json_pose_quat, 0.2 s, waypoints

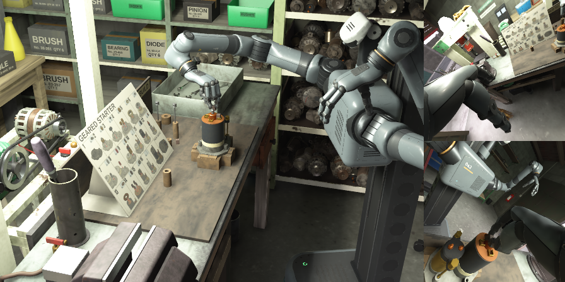R 537 -113 1026, -19 29 -94, -66 67 34, 0, tips 16 36 123, 24 56 125, 6 45 64, -14 42 56. L 250 422 1249, 0 1 -100, -100 0 0, 96, tips 17 13 122, 29 -106 123, 6 -107 125, -18 -107 121. Base. Camera 676 1584 1848, -7 -87 -49, -100 8 -1
{"right": {"position": [0.537, -0.113, 1.026], "rotation": [0.034, 0.366, -0.913, -0.174], "gripper": 0.000, "thumb": [0.016, 0.036, 0.123], "index": [0.024, 0.056, 0.125], "middle": [0.006, 0.045, 0.064], "ring": [-0.014, 0.042, 0.056]}, "left": {"position": [0.250, 0.422, 1.249], "rotation": [0.001, -0.707, 0.707, 0.004], "gripper": 0.096, "thumb": [0.017, 0.013, 0.122], "index": [0.029, -0.106, 0.123], "middle": [0.006, -0.107, 0.125], "ring": [-0.018, -0.107, 0.121]}, "base": [0.000, 0.000, 0.000]}

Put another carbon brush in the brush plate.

{"right": {"position": [0.536, -0.113, 1.021], "rotation": [0.009, 0.363, -0.918, -0.158], "thumb": [0.018, 0.045, 0.120], "index": [0.023, 0.046, 0.121], "ring": [-0.013, 0.042, 0.057]}}
